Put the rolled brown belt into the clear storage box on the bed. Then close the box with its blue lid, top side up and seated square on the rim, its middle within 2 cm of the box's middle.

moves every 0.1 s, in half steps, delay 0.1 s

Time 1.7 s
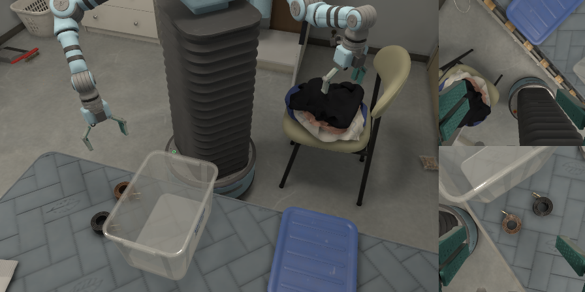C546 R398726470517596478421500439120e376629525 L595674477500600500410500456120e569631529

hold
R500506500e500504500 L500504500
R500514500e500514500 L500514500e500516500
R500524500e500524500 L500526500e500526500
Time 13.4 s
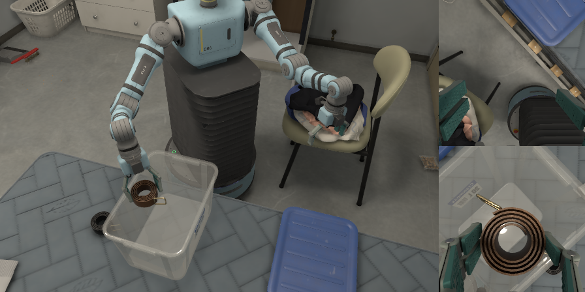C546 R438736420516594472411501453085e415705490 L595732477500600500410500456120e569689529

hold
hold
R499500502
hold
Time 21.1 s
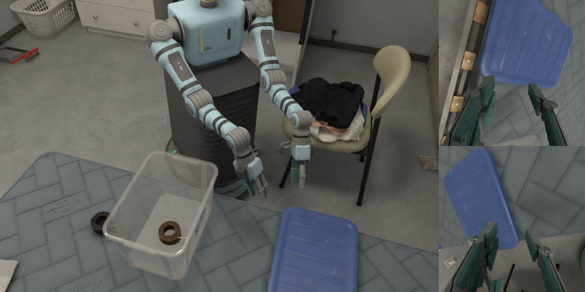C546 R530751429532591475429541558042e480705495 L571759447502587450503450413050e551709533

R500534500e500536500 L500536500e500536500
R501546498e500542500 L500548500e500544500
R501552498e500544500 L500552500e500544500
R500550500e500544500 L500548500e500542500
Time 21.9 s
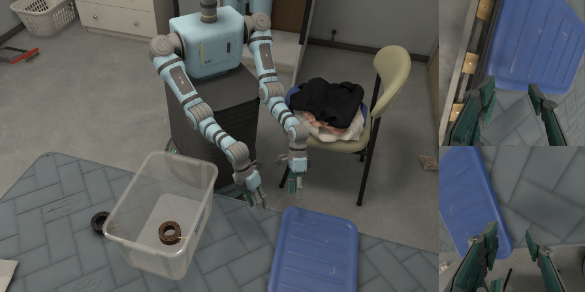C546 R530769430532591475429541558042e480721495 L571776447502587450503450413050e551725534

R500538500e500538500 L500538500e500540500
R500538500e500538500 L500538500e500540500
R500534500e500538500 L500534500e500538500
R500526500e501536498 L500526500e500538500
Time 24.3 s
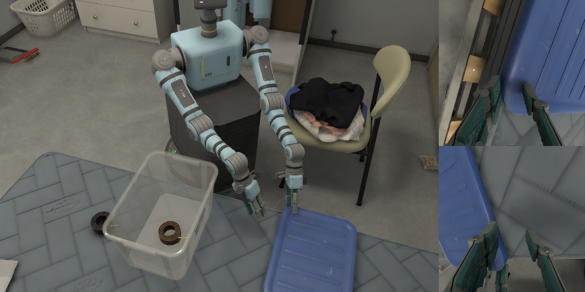C546 R530781429532591474429541557042e480735495 L571800447502586450504450414032e553736532

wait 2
L498502506502504501500
L498498511502506501500
L498498518500510500500
L499496523499514497500
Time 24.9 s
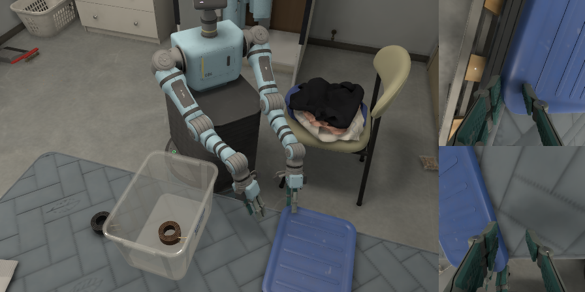C546 R530781429532591475429541558042e480735495 L571800448501587450503450413031e553738533

L500496529498518499500
L498498535498520499500
L497508501504500501500
hold
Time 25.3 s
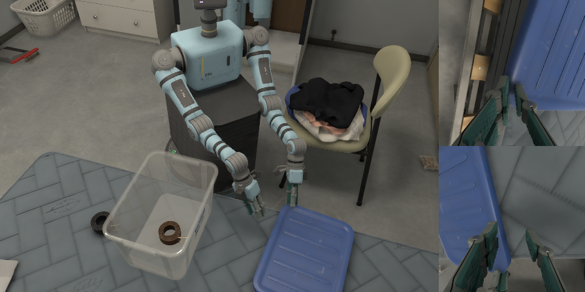C546 R530781430532591474429541557042e480735495 L571798452498586449496449414000e552744538

L498506499503500499500
hold
hold
L499496502
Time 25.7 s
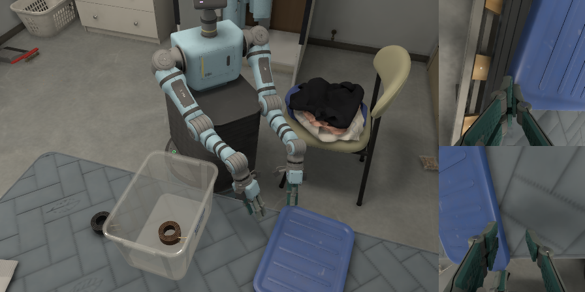C546 R530781430532591474429541557042e480735495 L571799452498587450496450413000e552743537

L501490503499502502540
L503492499489506505540
L502498497480508508540
L502500494474510509540
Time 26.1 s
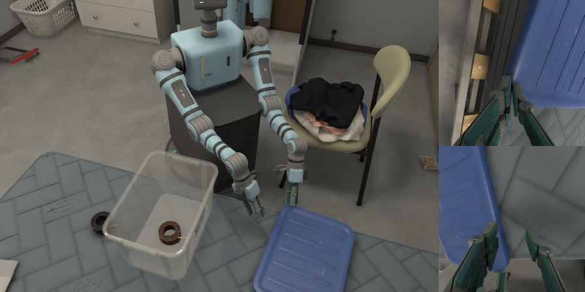C546 R530781429532591475429541558042e480735495 L571797452495585448495448415009e553745539

L502502494474512509530
L501506496478510507500
L502510497482508505500
L501516496491504503500
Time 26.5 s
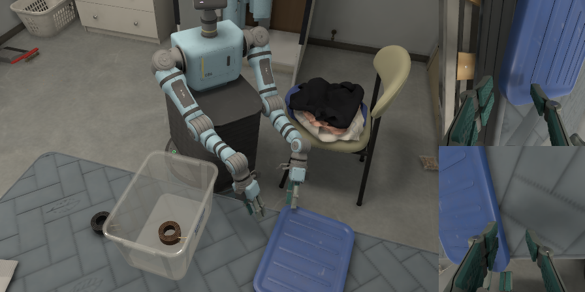C546 R530781429532591475429541557042e480735495 L571798451486574434493433426056e556749544

L501518496
L499516494
L497512493
L498506496
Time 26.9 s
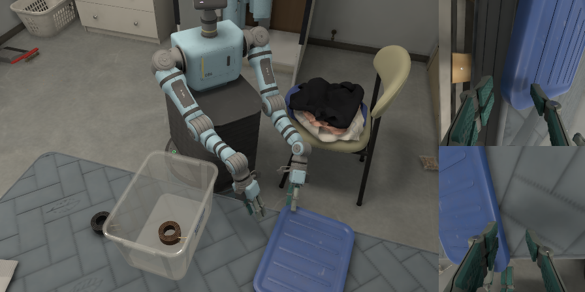C546 R530781429532591474429541557042e480735495 L571801450484571432493430429056e557748543

L498502499
L500500500
hold
L500500500500500500460
L500500500500500500460
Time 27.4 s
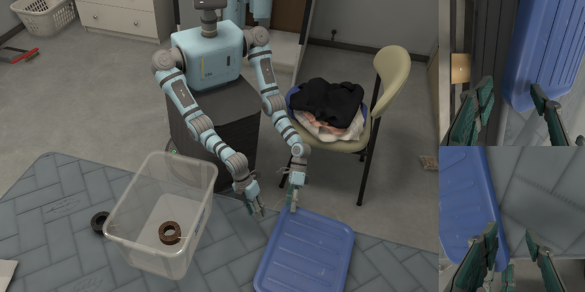C546 R530781429532591474429541558042e480735495 L571803449484571432493430429056e557747542

L500498500500500500460
L500500500500500500460
L501506503500500500490
L501506503501500498490
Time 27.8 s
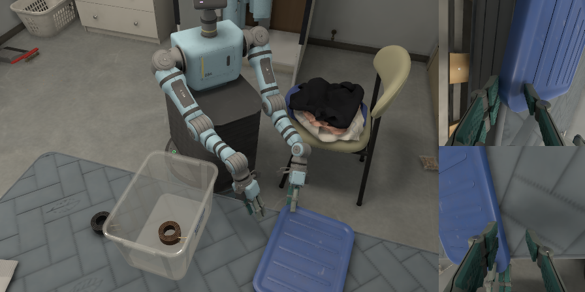C546 R530781429532591474429541557042e480735495 L571802449483570431493429430037e558747542

L499506502502502497490
hold
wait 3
L501504506
L503502509504506498500
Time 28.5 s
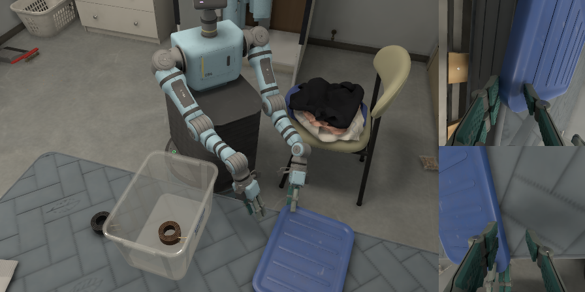C546 R530781429532591474429541557042e480735495 L571802449483570430494429430036e558747543

L509500516504508498500
L512500522502508497500
L512500529503510495500
L508500532502512497500
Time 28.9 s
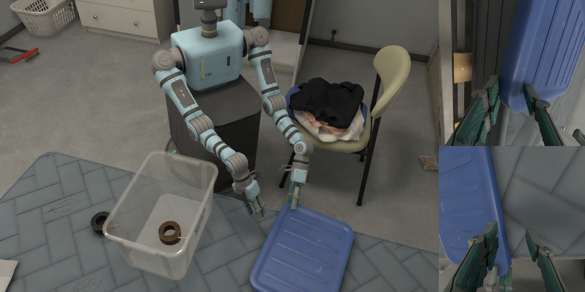C546 R530781429532591475429541558042e480735495 L572802451481570431492429430036e559749545

L507500533502512497500
L503500536502510497500
L497500534502508497500
L490502532502508497500
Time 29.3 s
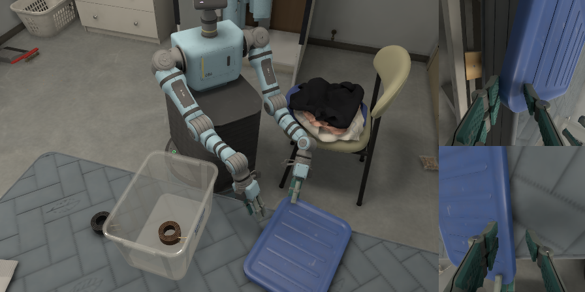C546 R530781429532591475429541558042e480735495 L574801460475570433486429431036e561753551

L485502529502506497500
L484502523502504497500
L482502519502504497500
L484502516
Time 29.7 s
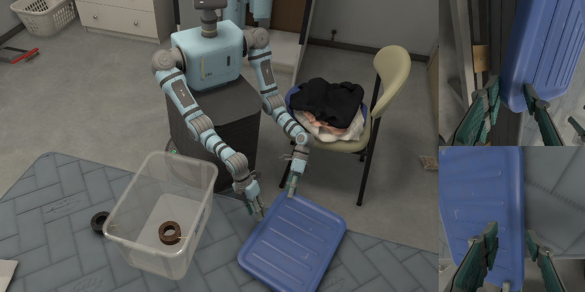C546 R530781429532591475429541558042e480735495 L571801466473570434483429432036e559757557

L492502509502504497500
L496502502
hold
hold
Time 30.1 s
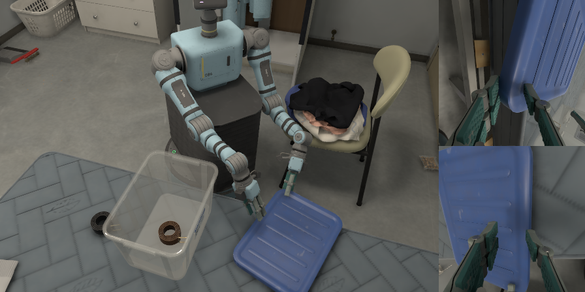C546 R530781429532591474429541557042e480735495 L569802468472570434483429432036e558759559

L500500500502502497524
hold
hold
hold
